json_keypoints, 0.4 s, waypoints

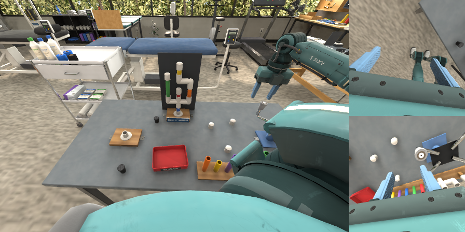R 270 -635 250, 0 1 -100, -71 -71 0, 56. L 426 336 320, 0 0 -100, 0 -100 0, 110. Base. Head -34 44. Camera 97 -47 581, 59 -41 -69, -57 -82 0
{"right": {"points": [270.8, -635.6, 370.3, 297.3, -607.9, 250.3, 243.3, -661.6, 250.2]}, "left": {"points": [425.9, 336.1, 440.2, 426.0, 271.1, 320.2, 426.0, 401.1, 320.2]}, "base": [0.0, 0.0, 0.000], "head": [-0.601, 0.765]}

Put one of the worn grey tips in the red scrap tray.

{"right": {"points": [256.6, -672.0, 364.4, 284.7, -645.7, 244.5, 228.0, -696.7, 244.2]}, "left": {"points": [426.0, 336.1, 440.3, 426.0, 271.1, 320.3, 426.0, 401.1, 320.3]}}
